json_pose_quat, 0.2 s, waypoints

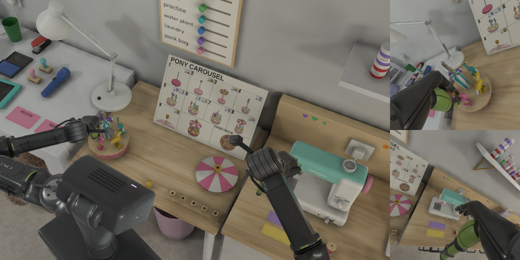R 484 -129 361, 0 0 -100, 100 0 0, 96, tips 15 -12 123, 21 106 124, 4 106 125, -13 107 122, -28 104 102. L 313 517 86, 9 4 -100, -70 -71 -9, 0, tips 15 -39 125, 16 -55 126, 6 -43 67, -10 -41 60, -21 -41 54. Base. Camera -112 -392 1329, 45 43 -78, 72 -70 3
{"right": {"position": [0.484, -0.129, 0.361], "rotation": [0.000, 0.707, 0.707, -0.001], "gripper": 0.096, "thumb": [0.015, -0.012, 0.123], "index": [0.021, 0.106, 0.124], "middle": [0.004, 0.106, 0.125], "ring": [-0.013, 0.107, 0.122], "little": [-0.028, 0.104, 0.102]}, "left": {"position": [0.313, 0.517, 0.086], "rotation": [0.036, -0.924, 0.379, -0.032], "gripper": 0.000, "thumb": [0.015, -0.039, 0.125], "index": [0.016, -0.055, 0.126], "middle": [0.006, -0.043, 0.067], "ring": [-0.010, -0.041, 0.060], "little": [-0.021, -0.041, 0.054]}, "base": [0.000, 0.000, 0.000]}

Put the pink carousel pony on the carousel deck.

{"left": {"position": [0.313, 0.517, 0.078], "thumb": [0.016, -0.047, 0.123], "index": [0.017, -0.047, 0.124], "middle": [0.006, -0.043, 0.066], "little": [-0.020, -0.040, 0.055]}}
